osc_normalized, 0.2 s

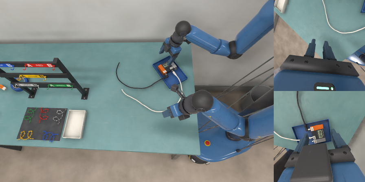R 510 -162 137, 31 10 -95, 62 -77 12, 78. L 454 205 214, 47 -1 -88, -73 -57 -38, 28. Camera 476 480 1006, 16 -41 -90, -98 -20 -9

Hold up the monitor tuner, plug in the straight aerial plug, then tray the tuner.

[-0.001, -0.002, 0.015, 0.000, 0.000, 0.000, -0.67, 0.000, 0.000, 0.000, 0.000, 0.000, 0.000, 0.40]
